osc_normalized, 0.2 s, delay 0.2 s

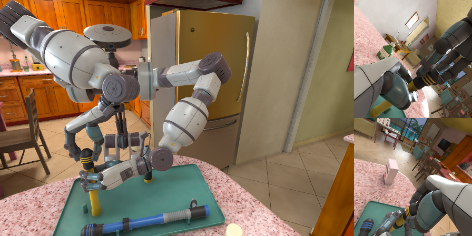R 649 -26 242, 2 -6 -100, -24 -97 5, 32, tips 21 30 153, 29 82 154, 5 83 154. L 642 -35 165, -42 -88 -22, -90 43 1, 0, tips 21 -48 150, 30 -67 153, 6 -69 153. Camera 1204 165 585, -91 17 -38, 17 98 2

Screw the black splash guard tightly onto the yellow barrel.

[0.000, 0.000, 0.000, 0.000, 0.000, 0.000, 0.71, 0.000, 0.000, 0.000, 0.000, 0.000, 0.000, 0.000, 0.000, 0.000, 0.000, 0.000, 0.000, 0.000, 0.000, 0.000, 0.96, -0.001, 0.019, 0.008, 0.002, -0.018, -0.002, 0.000, -0.013, -0.001]
